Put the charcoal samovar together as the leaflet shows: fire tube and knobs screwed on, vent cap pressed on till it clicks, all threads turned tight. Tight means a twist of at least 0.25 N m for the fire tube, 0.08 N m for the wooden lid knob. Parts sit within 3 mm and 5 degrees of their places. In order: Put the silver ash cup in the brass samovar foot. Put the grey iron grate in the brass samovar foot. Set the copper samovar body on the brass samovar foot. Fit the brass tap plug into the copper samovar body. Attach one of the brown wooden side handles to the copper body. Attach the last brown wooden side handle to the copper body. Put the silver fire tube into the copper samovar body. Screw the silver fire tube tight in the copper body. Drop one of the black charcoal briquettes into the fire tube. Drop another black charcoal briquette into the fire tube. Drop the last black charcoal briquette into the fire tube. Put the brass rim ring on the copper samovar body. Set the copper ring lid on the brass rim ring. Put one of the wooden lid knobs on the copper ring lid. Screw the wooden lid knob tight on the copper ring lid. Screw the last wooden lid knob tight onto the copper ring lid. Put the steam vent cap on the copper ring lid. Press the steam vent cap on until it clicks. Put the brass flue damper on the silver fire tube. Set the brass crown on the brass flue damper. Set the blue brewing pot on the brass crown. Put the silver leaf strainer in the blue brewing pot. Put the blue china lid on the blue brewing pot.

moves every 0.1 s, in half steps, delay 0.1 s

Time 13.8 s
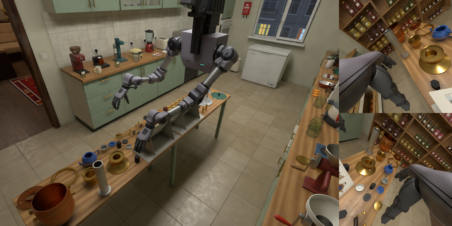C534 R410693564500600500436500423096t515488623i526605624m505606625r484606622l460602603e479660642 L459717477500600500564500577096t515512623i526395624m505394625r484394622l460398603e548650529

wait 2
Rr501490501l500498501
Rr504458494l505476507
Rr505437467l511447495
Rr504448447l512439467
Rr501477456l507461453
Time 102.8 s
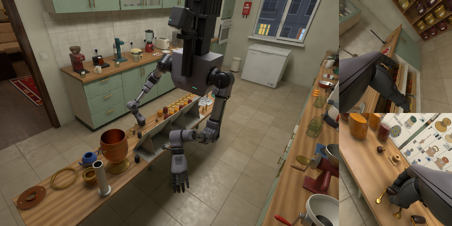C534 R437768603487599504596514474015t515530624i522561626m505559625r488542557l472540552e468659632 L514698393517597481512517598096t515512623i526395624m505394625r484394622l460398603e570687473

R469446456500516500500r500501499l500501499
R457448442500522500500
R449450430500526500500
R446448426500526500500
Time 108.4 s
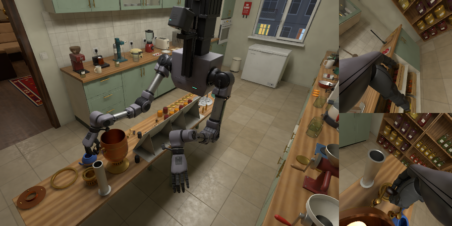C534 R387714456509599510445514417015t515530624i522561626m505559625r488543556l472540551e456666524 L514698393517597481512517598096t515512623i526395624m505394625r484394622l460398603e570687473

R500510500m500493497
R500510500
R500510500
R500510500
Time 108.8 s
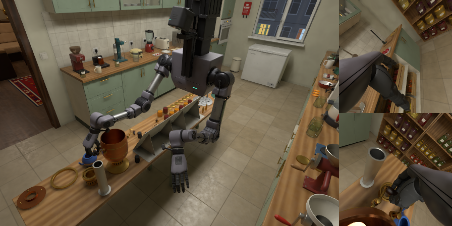C534 R388716456509599510445514417015t515530624i522561626m505559625r488543556l472540551e456666524 L514698393517597481512517598096t515512623i526395624m505394625r484394622l460398603e570687473

R500508500
R500508500
R500510500
R500510500
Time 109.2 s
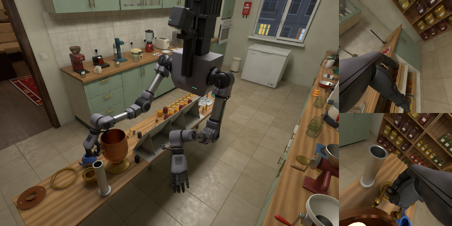C534 R388718456509599510445513417015t515530624i522561626m505559625r488543556l472540551e456666524 L514698393517597481512517598096t515512623i526395624m505394625r484394622l460398603e570687473

R500508500
R500508500
Rt502516495i499491496
R500502500
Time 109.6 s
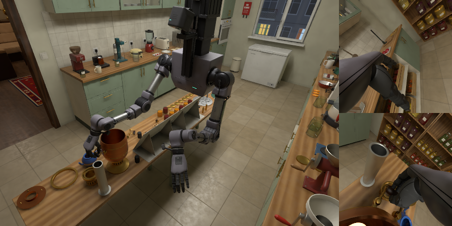C534 R388720456509599510445513417015t515530624i522561626m505559625r488543556l472540551e456666524 L514698393517597481512517598096t515512623i526395624m505394625r484394622l460398603e570687473

hold
hold
Rt501511497i500494498m500495498
Rt500503499i500498499m500499499
Rt500499500i500501500m500501500
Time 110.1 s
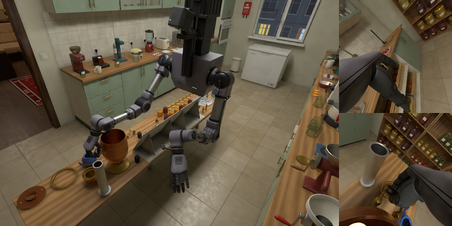C534 R388720456509599510445514417015t515530624i522561625m505559625r488543556l472540551e456666524 L514698393517597481512517598096t515512623i526395624m505394625r484394622l460398603e570687473

hold
Rt500499500i500501500m500501500
Ri500501500m500501500
Rt500497500i500503500m500503500
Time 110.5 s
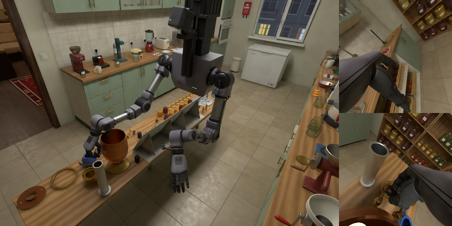C534 R388720456509599510445513417019t515528624i522562625m505561626r488543556l472540551e456666524 L514698393517597481512517598096t515512623i526395624m505394625r484394622l460398603e570687473

Rt500493500i501507500m500509500r500499503l500499503
Ri501507500r500498506l500499504
Rt500497500r500498508l500499504
Rt501501500l500499504
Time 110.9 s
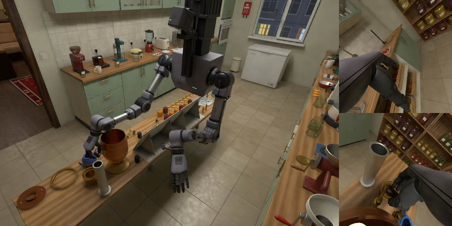C534 R388720456509599510445513417032t514522624i522569625m505569626r488541560l472540554e456666524 L514698393517597481512517598096t515512623i526395624m505394625r484394622l460398603e570687473

R500492500r500499504l500499504
R500484500l500499503
R498470500r500500502l500499502
R491456503498498502500t500502500i500499500m500499500
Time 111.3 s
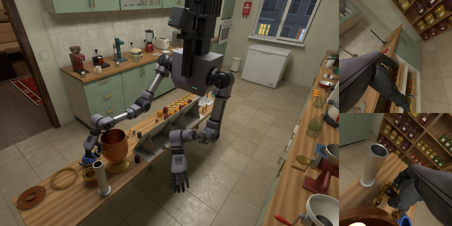C534 R388718456509599510445513417032t515523624i523570625m505570626r489540565l473538558e456666524 L514698393517597481512517598096t515512623i526395624m505394625r484394622l460398603e570687473

R477446506497494506500t500504499m500498499
R463444512497488508500t500508498i500497499m500495498r500500498l500500499
R446446519494484511500t499500500i500501500m500499500r500499500l500500501
R438454530492484513500t500498501i500500501m500501501r500500501
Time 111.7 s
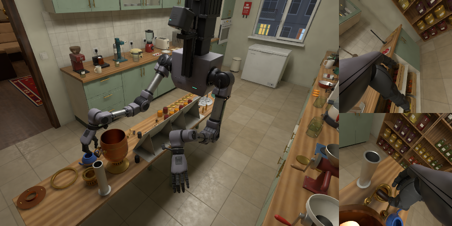C534 R381706458503600508450509414024t515529623i522568625m505567624r489540565l473538559e451664526 L514698393517597481512517598096t515512623i526395624m505394625r484394622l460398603e570687473

R447468548492488511500i500501501m500502501r500500501l500500501
R460484566495494507500
R482506582498502502500
R496518595500508498500
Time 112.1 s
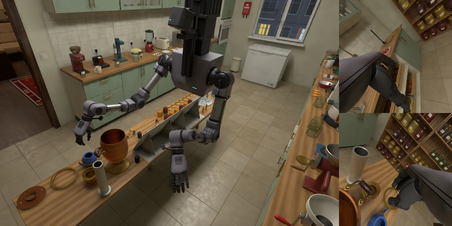C534 R371700467496600504456501410029t515525624i522569626m505569625r489540566l473538560e446666535 L514698393517597481512517598096t515512623i526395624m505394625r484394622l460398603e570687473

R502524604501510496500
R502526604501512496500
R503526602501512496500
R503526602501512496500
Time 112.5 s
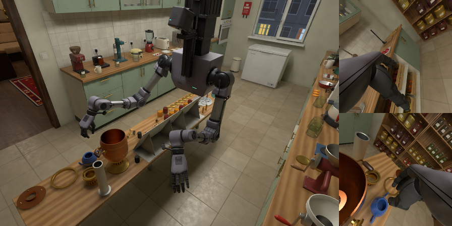C534 R371705492498600504449502414029t515525624i522569625m505569625r489540566l473538560e446675561 L514698393517597481512517598096t515512623i526395624m505394625r484394622l460398603e570687473

R503524602501512496500
R502524606501512494500
R502524606501512494500
R505526602503512496500
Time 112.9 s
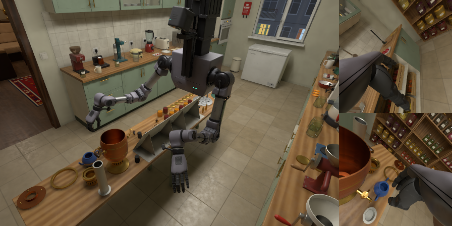C534 R371711515501600505441505419029t515525624i522569625m505569625r489540566l473538560e445673587 L514698393517597481512517598096t515512623i526395624m505394625r484394622l460398603e570687473

R512530597500512498500
R520534593498514500500
R535542581498518502500
R547550569497522506500
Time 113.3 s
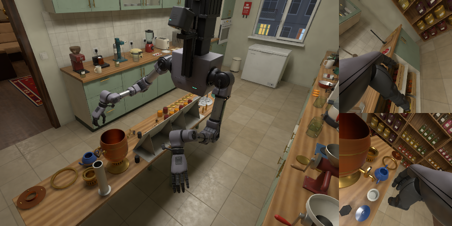C534 R375717536502600505433505426029t515525624i522569625m505569625r489540566l473538560e448665611 L514698393517597481512517598096t515512623i526395624m505394625r484394622l460398603e570687473

R561558559497526508500
R569562557494528509500
R572562553494528509500
R570562553496528510500
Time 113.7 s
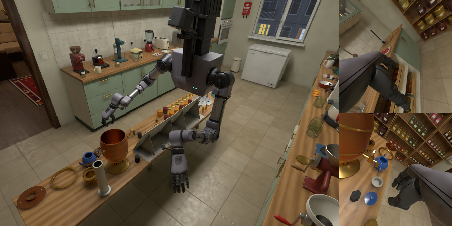C534 R388730549497600501420498440029t515525624i522569625m505569625r489540566l473538560e464665624 L514698393517597481512517598096t515512623i526395624m505394625r484394622l460398603e570687473

R570562553496528511500
R570562553494528511500
R572564555494528509500
R572564555494528509500
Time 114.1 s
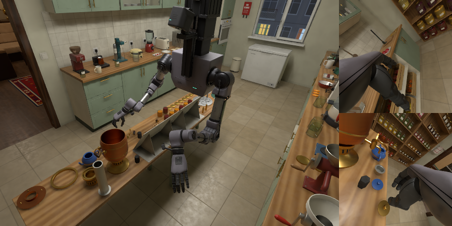C534 R403743560489599499410490459029t515525624i522569625m505569625r489540566l473538560e485669627 L514698393517597481512517598096t515512623i526395624m505394625r484394622l460398603e570687473

R568562552494528511500
R570562553496528511500
R565556548496524510500
R554548540495522507500
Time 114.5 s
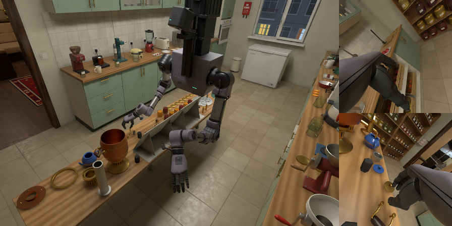C534 R418757572481598499404481479029t515525624i522569625m505569625r489540566l473538560e500671626 L514698393517597481512517598096t515512623i526395624m505394625r484394622l460398603e570687473

R538534529495516505500
R521520518497508504500
R510510510
R504502503500502500500
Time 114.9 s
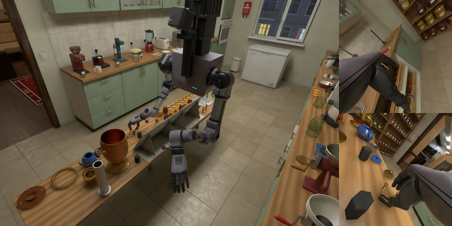C534 R425763577477597499403477489029t515525624i522569625m505569625r489540566l473538560e504671626 L514698393517597481512517598096t515512623i526395624m505394625r484394622l460398603e570687473

hold
R498500498
hold
hold
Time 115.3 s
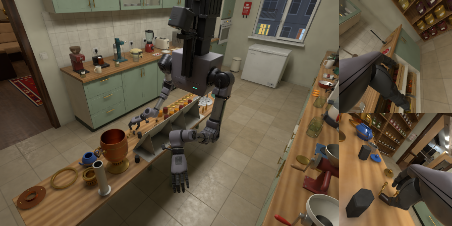C534 R426763577477597499403477489029t515525624i522569625m505569625r489540566l473538560e504671626 L514698393517597481512517598096t515512623i526395624m505394625r484394622l460398603e570687473

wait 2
R500504500
R500512500
R500522500
R498530500
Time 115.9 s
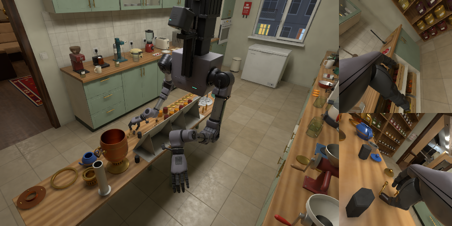C534 R426765577477597499403477489029t515525624i522569625m505569625r489540566l473538560e503672624 L514698393517597481512517598096t515512623i526395624m505394625r484394622l460398603e570687473

R498534500
R500534500
R500524500
R500514502t500502500i500498500m500498500
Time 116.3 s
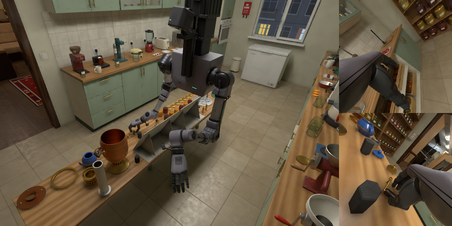C534 R425772577477597499403477489029t515525624i522569625m505569625r489540566l473538560e502675620 L514698393517597481512517598096t515512623i526395624m505394625r484394622l460398603e570687473

R500508502t500506500i499495500m500495500
R500504502500498498500t500505500i499495500m500495500
Rt500505500i499494500m500495500
Rt500504500i499494500m500495500
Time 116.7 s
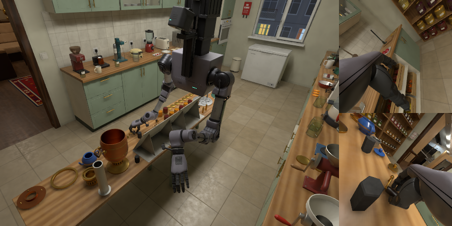C534 R425773578478598499403478489020t515530624i522564626m505564625r489540566l473538560e501675620 L514698393517597481512517598096t515512623i526395624m505394625r484394622l460398603e570687473

R498502500500502502500t499499500i499494500m500495500
Ri500500499m500497500
Rt500507498i500496498m500498498l500500499
R502504500t501514497i500494498m500497498r500500497l500500497
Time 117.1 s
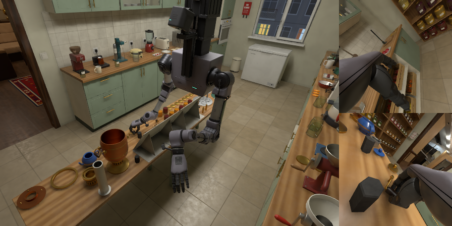C534 R425773578478597498403478489017t515529624i522562626m505560626r489540566l473538560e501676620 L514698393517597481512517598096t515512623i526395624m505394625r484394622l460398603e570687473

R502502500t502518495i499492498m500494497
R500494500r500500497
R500486500i499490497m500492497r500500497l500500498
R501468496500498500500l500500498
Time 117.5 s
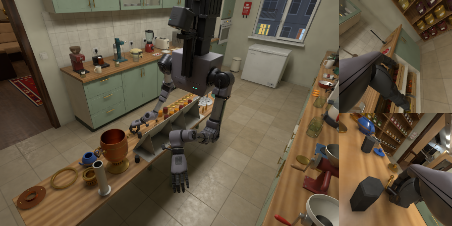C534 R425773577478597499403478489015t515532624i522562626m505561625r489540563l473538557e502675621 L514698393517597481512517598096t515512623i526395624m505394625r484394622l460398603e570687473

R500452490500496500500r500500497l500500498
R501436480502490500500i499491497m500493497r500501497l500500498
R502426468502486500500
R504420456500482500500r500501497l500501498
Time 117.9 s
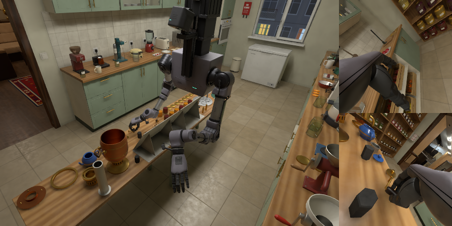C534 R426763575478597498404478485014t515531624i522561626m505560625r489540559l473538555e504672625 L514698393517597481512517598096t515512623i526395624m505394625r484394622l460398603e570687473

R503416448500478500500
R504416444500476500500
R504416440500476502500r500501499l500501498
R505420434500474502500
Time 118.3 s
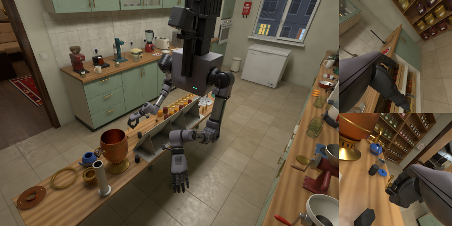C534 R427743563479598494408478468014t515531624i522561626m505560625r488541557l473539553e506667630 L514698393517597481512517598096t515512623i526395624m505394625r484394622l460398603e570687473

R506428428500472500500
R506436420500470500500
R505444414500468500500
R505448410500466500500
